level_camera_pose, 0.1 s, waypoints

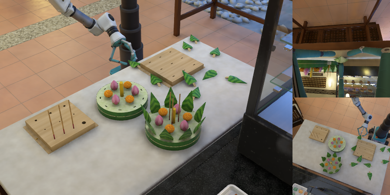R -80 1070 1627, 50 56 -66, 86 -41 30, 40, tips 0 -26 167, 23 13 168, -23 13 167. Base. Camera 1056, -1 62 78, 100 1 0
R480767657550556434586459530040t500500500i500500500m500500500 B500500500

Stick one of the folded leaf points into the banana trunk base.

R483768653549556434586459530040m500500501
